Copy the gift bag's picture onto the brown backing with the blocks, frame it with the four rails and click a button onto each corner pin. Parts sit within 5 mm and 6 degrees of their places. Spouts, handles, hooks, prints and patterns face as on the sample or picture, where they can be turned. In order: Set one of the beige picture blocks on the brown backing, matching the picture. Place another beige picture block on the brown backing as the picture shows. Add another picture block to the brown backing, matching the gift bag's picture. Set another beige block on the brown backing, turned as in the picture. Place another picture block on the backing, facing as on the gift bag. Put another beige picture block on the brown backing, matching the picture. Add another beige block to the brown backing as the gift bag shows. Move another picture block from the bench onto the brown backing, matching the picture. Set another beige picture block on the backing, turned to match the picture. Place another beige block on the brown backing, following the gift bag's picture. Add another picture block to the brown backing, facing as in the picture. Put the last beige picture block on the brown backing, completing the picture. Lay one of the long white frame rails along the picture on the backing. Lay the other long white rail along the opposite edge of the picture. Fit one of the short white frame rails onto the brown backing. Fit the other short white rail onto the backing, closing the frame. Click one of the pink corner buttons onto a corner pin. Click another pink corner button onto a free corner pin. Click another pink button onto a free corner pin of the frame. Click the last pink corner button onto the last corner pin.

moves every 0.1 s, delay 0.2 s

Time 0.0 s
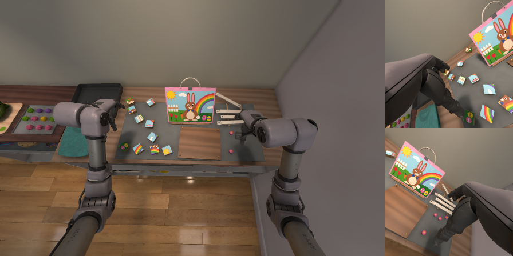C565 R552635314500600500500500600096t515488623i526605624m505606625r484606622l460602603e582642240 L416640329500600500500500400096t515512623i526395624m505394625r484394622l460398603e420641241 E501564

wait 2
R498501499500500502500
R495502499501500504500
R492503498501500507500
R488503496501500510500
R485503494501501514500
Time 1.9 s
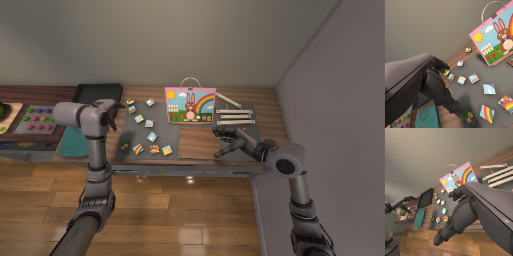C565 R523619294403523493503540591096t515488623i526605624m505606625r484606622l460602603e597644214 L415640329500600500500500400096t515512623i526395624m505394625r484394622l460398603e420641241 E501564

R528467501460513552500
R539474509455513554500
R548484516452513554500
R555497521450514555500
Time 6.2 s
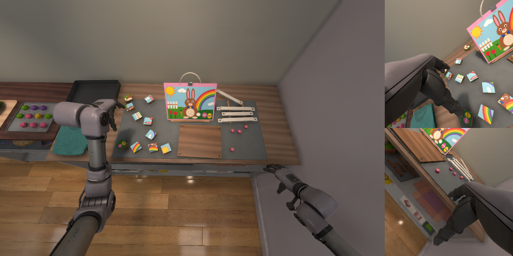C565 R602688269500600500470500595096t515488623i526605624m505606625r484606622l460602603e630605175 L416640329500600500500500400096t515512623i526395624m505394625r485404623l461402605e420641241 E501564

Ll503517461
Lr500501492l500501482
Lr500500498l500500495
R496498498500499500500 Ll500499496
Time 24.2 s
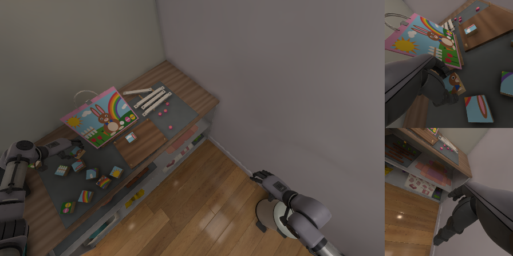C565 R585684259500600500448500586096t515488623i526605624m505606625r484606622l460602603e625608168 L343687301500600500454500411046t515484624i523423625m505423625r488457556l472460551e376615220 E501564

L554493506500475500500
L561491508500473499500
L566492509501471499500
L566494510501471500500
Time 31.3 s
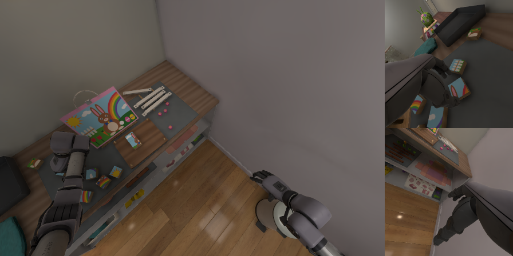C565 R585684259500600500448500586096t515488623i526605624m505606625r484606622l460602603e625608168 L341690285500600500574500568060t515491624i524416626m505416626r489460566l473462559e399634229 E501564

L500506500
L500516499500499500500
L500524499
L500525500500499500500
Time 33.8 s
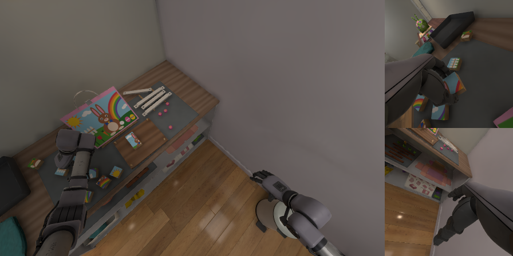C565 R585684259500600500448500586096t515488623i526605624m505606625r484606622l460602603e625608168 L349687291500600500583500555046t515484624i523423626m505423625r489460560l473462555e402637228 E501564

L553496535501531500500
L553497535501531500500
L553499535500531500500r500499499l500499498
L555501535500531499500
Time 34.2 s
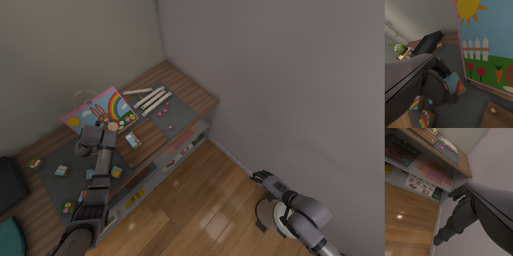C565 R585684259500600500448500586096t515488623i526605624m505606625r484606622l460602603e625608168 L372684306500600499599500513046t515484624i523423626m505424625r488458557l473462553e417644230 E501564

L554504534500531499500
L552507534501531500500
L552511534501530500500
L549513531501528499500
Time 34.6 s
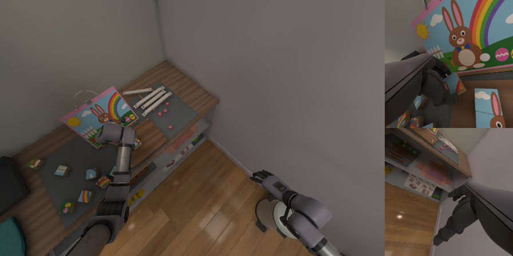C565 R585684259500600500448500586096t515488623i526605624m505606625r484606622l460602603e625608168 L394685321500600499595500468046t515484624i523424626m505424625r488458556l472461551e433647233 E501564

L540511526500523499500
L531510520500518499500
L517506512501510499500
hold
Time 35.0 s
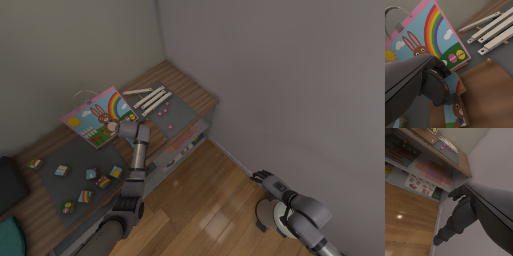C565 R585684259500600500448500586096t515488623i526605624m505606625r484606622l460602603e625608168 L414689334500600499575500434046t515484624i523424626m505424625r488457556l472461551e445647237 E501564

L499501500500501500500
L499501499500500500500
L500501500
L499508499501500499500
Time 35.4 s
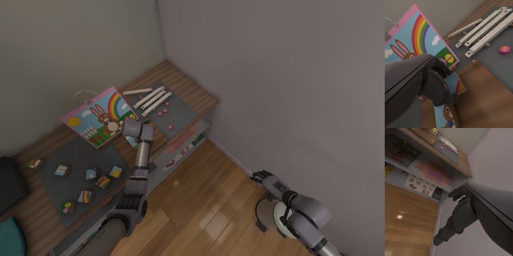C565 R585684259500600500448500586096t515488623i526605624m505606625r484606622l460602603e625608168 L418691337500600500568500427046t515484624i523424626m505424625r488457556l472461551e447646238 E501564

L497515499501501498500
L496518498
L497513499
L499508499
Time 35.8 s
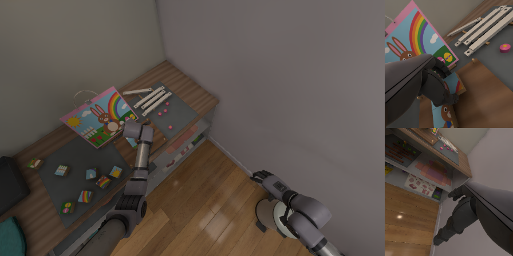C565 R585684259500600500448500586096t515488623i526605624m505606625r484606622l460602603e625608168 L418694337501600500568499426046t515484624i523424626m505424625r488457556l472461551e446647238 E501564

hold
hold
hold
Lt501486498i500507499m500507499l500499500
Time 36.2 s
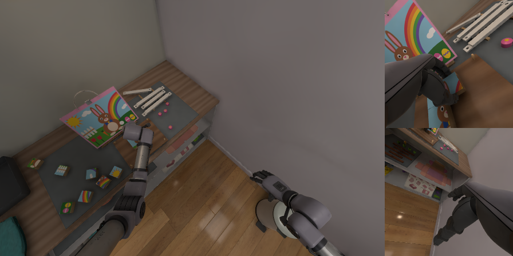C565 R585684259500600500448500586096t515488623i526605624m505606625r484606622l460602603e625608168 L417698336502600501568499426046t515484624i523424626m505424625r488457556l472461551e446647237 E501564

Lt500495500i500502500m500502500
Lt500501500i500499500m500500499l500501500
Lm500499500l500501500
Li500499500m500499500
L500498500t500501500i500499500m500499500
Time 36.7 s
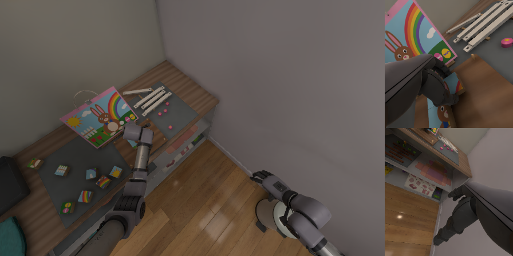C565 R585684259500600500448500586096t515488623i526605624m505606625r484606622l460602603e625608168 L417698336502600501568499426048t514486625i523423626m505423626r488457556l472460551e446647237 E501564

L500489500t500503500i500497500m500497500
L499478497500499500500t500507500i501493500m500494500r500501503l500501502
L495475486500496500500t501504500i501494500r500501505l500501504
L489478471500493500500i500497500r500501505l500501505
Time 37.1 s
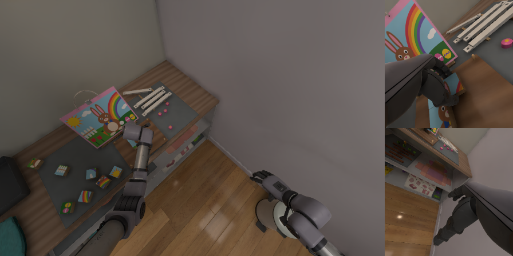C565 R585684259500600500448500586096t515488623i526605624m505606625r484606622l460602603e625608168 L417696336502600501568499426051t514487624i523421626m505421626r488457556l472461551e446647237 E501564

L484486456499490500500r500501505l500501505
L481491448499488500500r500501505l500500504
L479495444499487500500l500500503
L479497443499487501500
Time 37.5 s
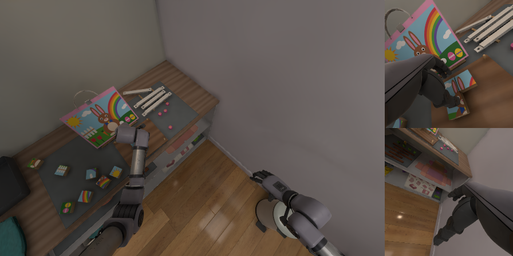C565 R585684259500600500448500586096t515488623i526605624m505606625r484606622l460602603e625608168 L413687326502600501574500433061t515491624i524415626m505416626r489459562l473462556e444650228 E501564

L480501445499487501500
L480505444499486500500
L480509446499487500500
L482511453500489501500
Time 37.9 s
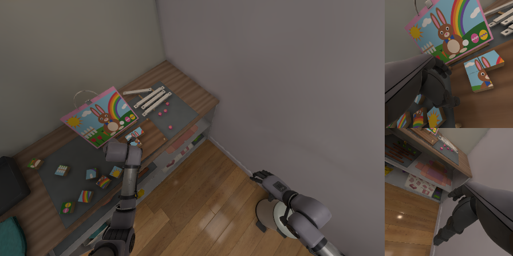C565 R585684259500600500448500586096t515488623i526605624m505606625r484606622l460602603e625607168 L405685302501600501585500448061t515491624i524415626m505416626r489460566l473462559e438653209 E501564

L485512460500490501500t500499500
L489510468499492500500
L493506482
hold
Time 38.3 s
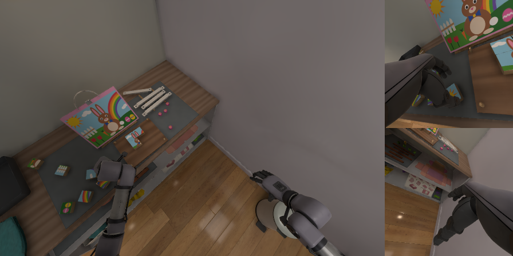C565 R585684259500600500448500586096t515488623i526605624m505606625r484606622l460602603e625607168 L398689282500600501593501463061t515491624i524415626m505416626r489460566l473462559e430651191 E501564

hold
hold
L501510500
L501520500500499500500
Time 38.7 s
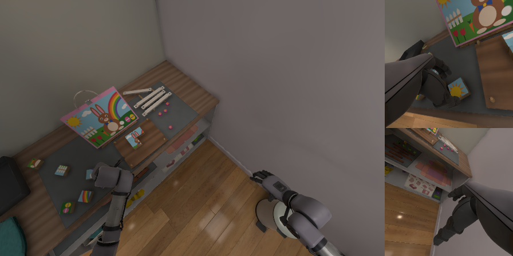C565 R585684259500600500448500586096t515488623i526605624m505606625r484606622l460602603e625608168 L397691277500600500594500466060t515491624i524415626m505416626r489460566l473462559e428650187 E501564

L501525499
L501522500
L500514500
hold
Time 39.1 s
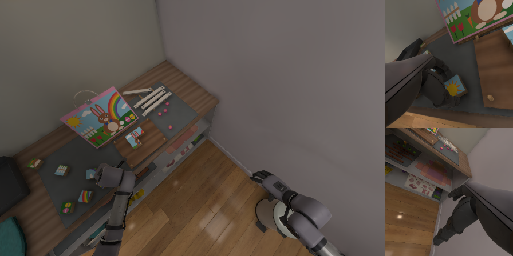C565 R585684259500600500448500586096t515488623i526605624m505606625r484606622l460602603e625608168 L397697277500600500594500467060t515491624i524415626m505416626r489460566l473462559e430650187 E501564

hold
hold
Lt500499500m500502500
Lt500495500i500504500m500505500
Lm500505500
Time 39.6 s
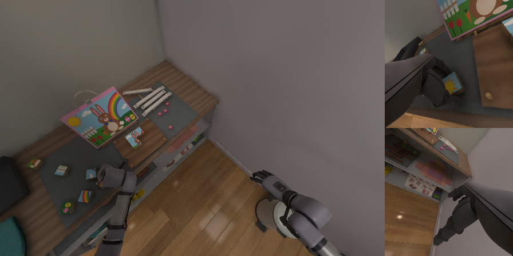C565 R585684259500600500448500586096t515488623i526605624m505606625r484606622l460602603e625608168 L397701277500600500594500467060t515491624i524415626m505416626r489460566l473462559e431650187 E501564

Lt500496500m500505500
Lt500496500i500505500m500506500
Lt500496500m500506500
Lt500501500i499506500m500500499
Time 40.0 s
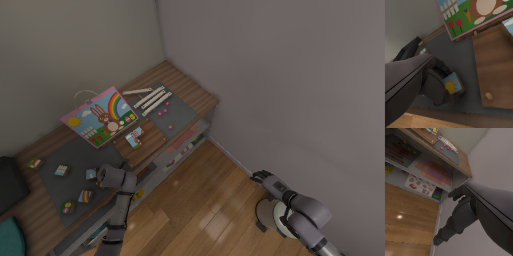C565 R585684259500600500448500586096t515488623i526605624m505606625r484606622l460602603e625608168 L397701277500600500594500467051t515486625i524419626m505422626r489460566l473462559e431650187 E501564

L500498500i499506500
L500487500t500495499i500502499m500504499
L500474501500502500500t501486499i500503499m500507499r500500498l500500498
L500469505500509500500t501480497i500506498m500510498r500500497
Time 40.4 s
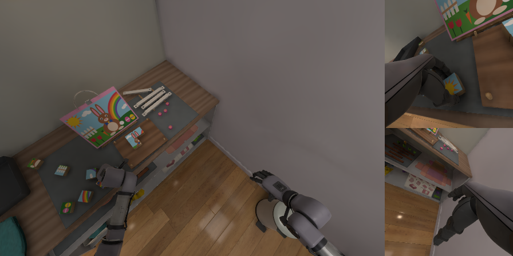C565 R585684259500600500448500586096t515488623i526605624m505606625r484606622l460602603e625608168 L397700277500600500594500467049t515488625i523425626m505423625r489460566l473462559e431650187 E501564

L499472511499517500500t501481497i499508499l500500497
L498482516499526500500i499509499m500510498r500500497
L498491520500532500500r500500497l500500498
L498496520500534500500l500500498
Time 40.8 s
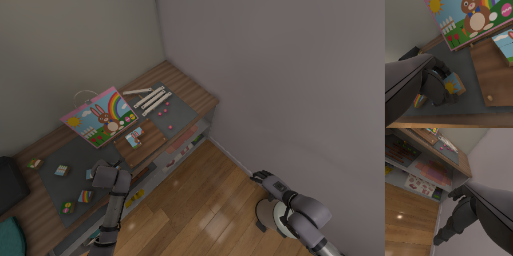C565 R585684259500600500448500586096t515488623i526605624m505606625r484606622l460602603e625608168 L397688280500600500588500452046t515485624i523424625m505424625r489460563l473462556e426649187 E501564

L498498520500534500500r500499497l500500498
L498499521501534499500
L498499521501535499500t501482497m500510497r500499497l500499498
L498500521500535500500
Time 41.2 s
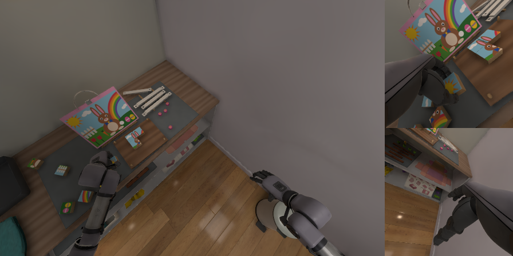C565 R585684259500600500448500586096t515488623i526605624m505606625r484606622l460602603e625607168 L396687289500600499554499416046t515485624i523424626m505424625r488459559l473462554e412644186 E501564

L498500522500535500500
L497501522500535499500r500499499l500499499
L497502521500534499500
L497504521500534499500
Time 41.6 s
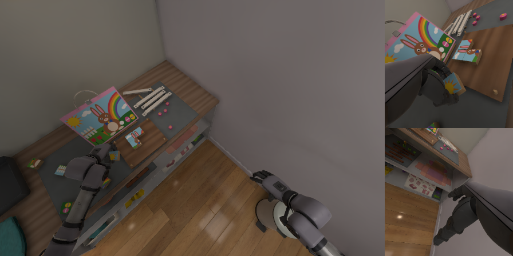C565 R585684259500600500448500586096t515488623i526605624m505606625r484606622l460602603e625608168 L395687297499600499506499400046t515485624i523424626m505424625r488458557l473461552e398637191 E501564

L498505522500534499500l500499499
L498505521500533500500
L498505519500532500500
L499505517500529499500
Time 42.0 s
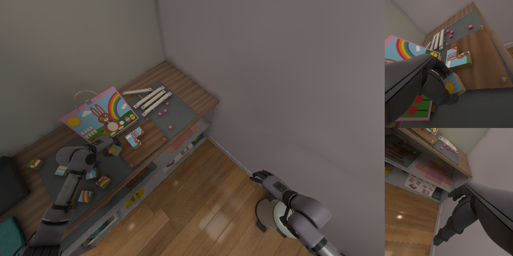C565 R585684259500600500448500586096t515488623i526605624m505606625r484606622l460602603e625608168 L394688306500600499459499409046t515485624i523424626m505424625r488457556l472460551e391633203 E501564

L499504513500522499500
L500503507500512500500
hold
hold
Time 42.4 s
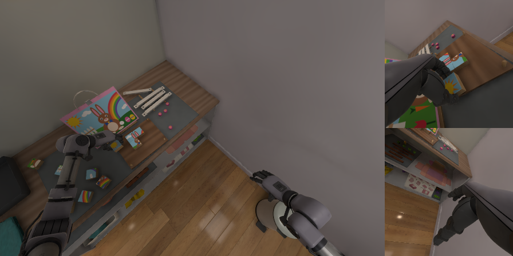C565 R585684259500600500448500586096t515488623i526605624m505606625r484606622l460602603e625608168 L393690313500600499428499430046t515485624i523424626m505425625r488457556l472460551e394634219 E501564

hold
L500506501503501502500
L500512502505503503500
L500517501
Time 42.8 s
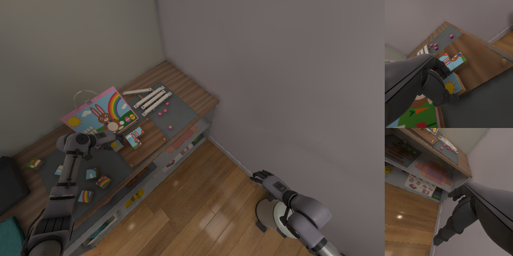C565 R585684259500600500448500586096t515488623i526605624m505606625r484606622l460602603e625608168 L393691313499600499428499431046t515485624i523424626m505425625r488457556l472460551e394634221 E501564

L500515501
L500510501
hold
hold
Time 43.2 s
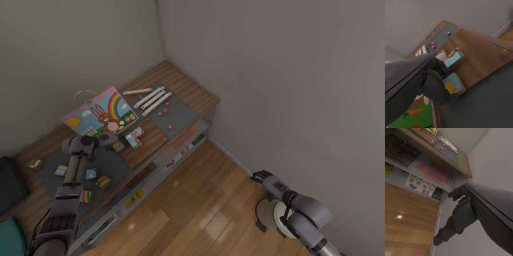C565 R585684259500600500448500586096t515488623i526605624m505606625r484606622l460602603e625608168 L393697313497600503426500433046t515485624i523424626m505425625r488457556l472460551e397636221 E501564

hold
Lt501486498i500506499m500508498
Lt500495500i500502500m500503500
Lt500501500i500499500m500499500
hold
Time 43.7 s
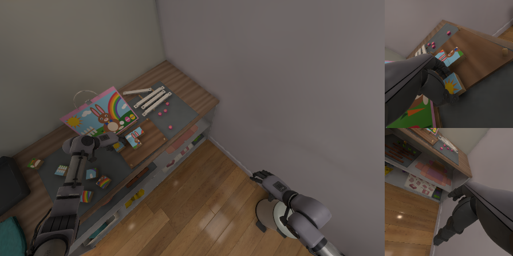C565 R585684259500600500448500586096t515488623i526605624m505606625r484606622l460602603e625608168 L393697314497600503426500433046t515485624i523424626m505425625r488457556l472460551e397636222 E501564

Li500499500m500499500
L500500499501500499500t500501500i500499500m500499500
L499498498506500495500t500502500i500497500m500497500
L499495497510500490500t500506500i501493500m500493500r500501503l500501502
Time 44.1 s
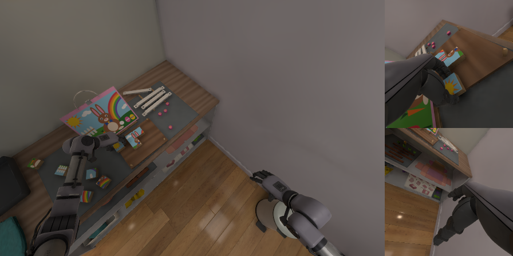C565 R585684259500600500448500586096t515488623i526605624m505606625r484606622l460602603e625608168 L393697314497600503426500433049t515487624i523422626m505423625r488457556l472460551e397636222 E501564

L499494498511500488500t500504500r500502506l500501504
L503495502509500490500t500502500r500502506l500501504
L509497509506500494500r500501505l500501505
L514499512t500499500r500500504l500501504
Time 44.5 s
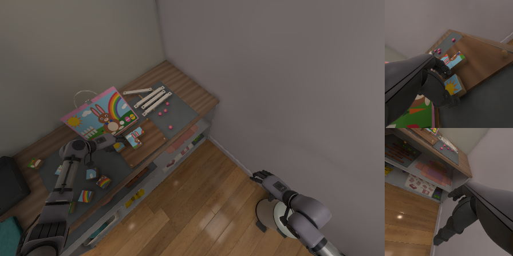C565 R585684259500600500448500586096t515488623i526605624m505606625r484606622l460602603e625607168 L393695313510598516427518434060t515492625i524416626m505416625r489459560l473461554e392633217 E501564

L515500512500500499500r500500503l500501503
L511500510l500501502
hold
L502500502
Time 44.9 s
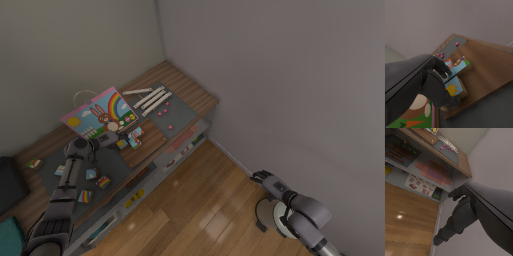C565 R585684259500600500448500586096t515488623i526605624m505606625r484606622l460602603e625608168 L398695317513597520428523435061t515491624i524415626m505416625r489460565l473462558e394634219 E501564

L500500500
hold
L500499500
L499493498
L496486497500499500500
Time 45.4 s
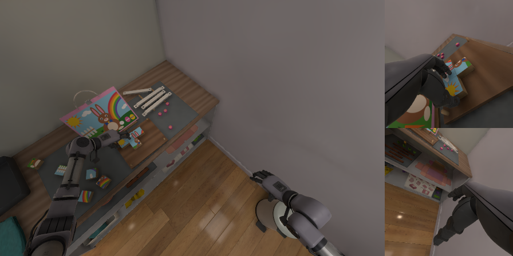C565 R585684259500600500448500586096t515488623i526605624m505606625r484606622l460602603e625608168 L400695319513597519428523435060t515491624i524415626m505416625r489460566l473463559e396635221 E501564

L493482496498496500500
L490483495496492501500
L485487492494486502500
L478492489492480503500
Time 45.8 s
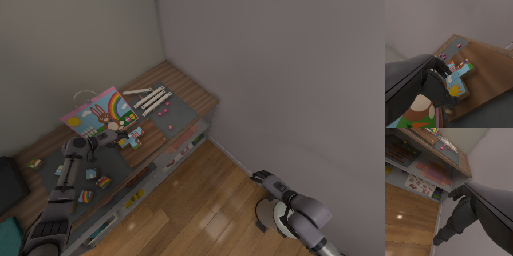C565 R585684259500600500448500586096t515488623i526605624m505606625r484606622l460602603e625608168 L398690318513597519429522433060t515491624i524415626m505416625r489460566l473463559e393633218 E501564

L475497487490477504500
L475500488490476504500
L478503490492479503500
L482504491493483503500
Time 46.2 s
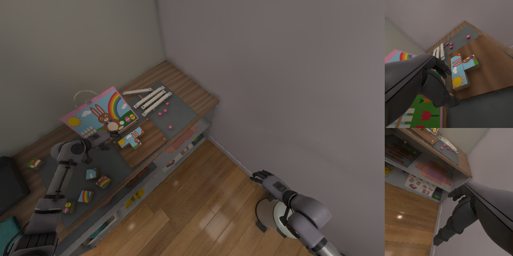C565 R585684259500600500448500586096t515488623i526605624m505606625r484606622l460602603e625607168 L390686313505599509449511415060t515491625i524415626m505416625r489460566l473463559e388630210 E501564

L490503495496490502500
L497501499
L500501500
hold
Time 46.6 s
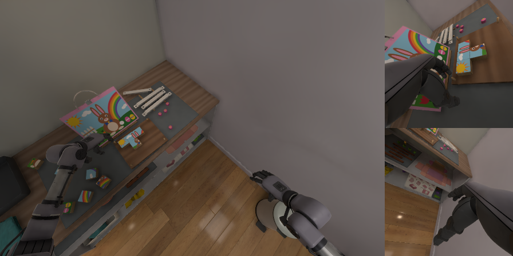C565 R585684259500600500448500586096t515488623i526605624m505606625r484606622l460602603e625608168 L382687309500600500471500404060t515491625i524415626m505416625r489460566l473463559e387630207 E501564

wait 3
L500501499
hold
L500500500
hold
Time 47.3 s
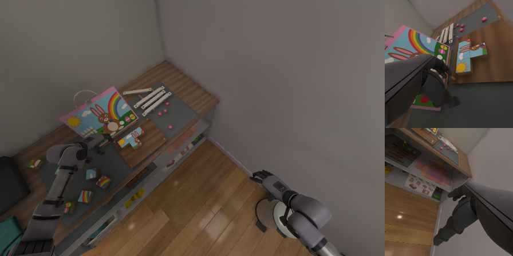C565 R585684259500600500448500586096t515488623i526605624m505606625r484606622l460602603e625608168 L382688309500600500471500404060t515491625i524415626m505416625r489460566l473463559e387630207 E501564

hold
B499504500
B496514501
B491529502
B486543502
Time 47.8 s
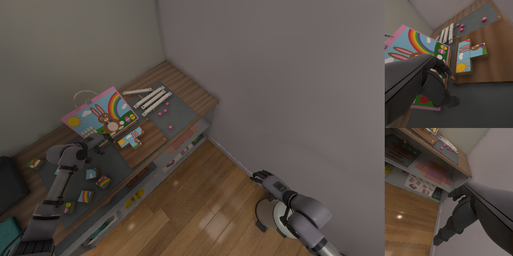C565 R585684259500600500448500586096t515488623i526605624m505606625r484606622l460602603e625608168 L382688309500600501471501404060t515491625i524415626m505416625r489460566l473463559e387630207 E501564

B482552503
B481554503
B482553503
B485545502
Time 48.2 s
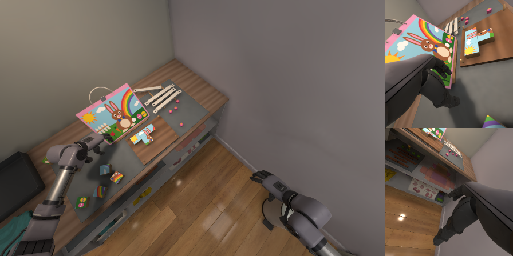C565 R585684259500600500448500586096t515488623i526605624m505606625r484606622l460602603e628607169 L382688309500600500471500404060t515491625i524415626m505416625r489460566l473463559e390630208 E501564

B489534502
B494518501
hold
hold
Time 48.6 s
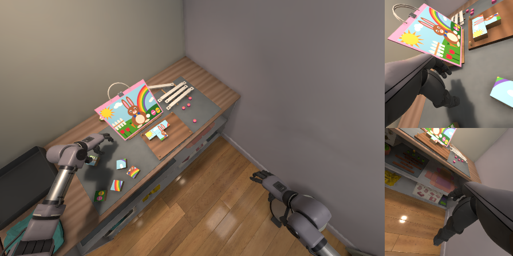C565 R584684259500600500448500586096t515488623i526605624m505606625r484606622l460602603e626608168 L382688309500600500471500404060t515491625i524415626m505416625r489460566l473463559e388630207 E501564

hold
L500500500
hold
hold
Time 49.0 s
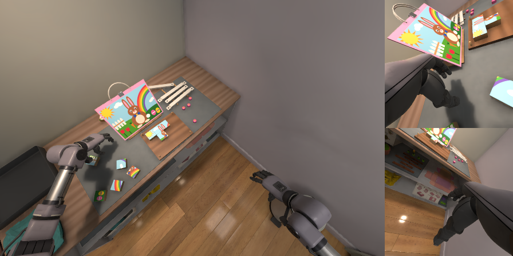C565 R585684259500600500448500586096t515488623i526605624m505606625r484606622l460602603e625608168 L382688309500600500471500404060t515491625i524415626m505416625r489460566l473463559e387630207 E501564

hold
L490499499500493500500
L478498498500485500500
L468497496500477500500
L462496496500473500500
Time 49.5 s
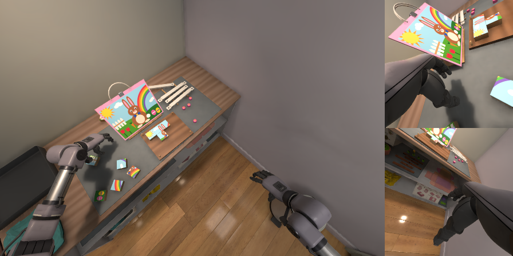C565 R585684259500600500448500586096t515488623i526605624m505606625r484606622l460602603e625608168 L381688309500600500474500403060t515491625i524415626m505416625r489460566l473463559e387630206 E501564

L459496496500470500500
L457495496500469500500
L457496496500468501500
L456497496500468501500
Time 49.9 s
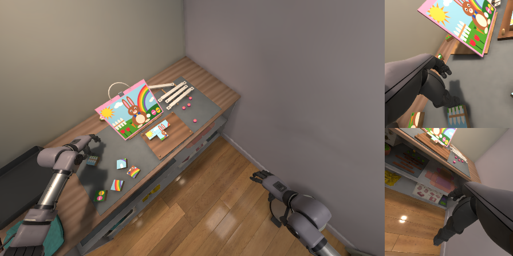C565 R585684259500600500448500586096t515488623i526605624m505606625r484606622l460602603e625608168 L366686307500600500512500401060t515491625i524415626m505416625r489460566l473463559e383626204 E501564

L457499496500468501500
L455501496500467501500
L456504496500468500500
L457506496500468500500
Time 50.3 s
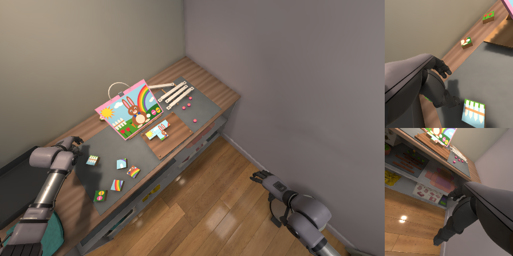C565 R585684259500600500448500586096t515488623i526605624m505606625r484606622l460602603e625608168 L347685305500600500554500416060t515491625i524415626m505416625r489460566l473463559e383626206 E501564

L457508496499469501500
L459510496499470501500
L467510497500475501500
L475509498500481501500
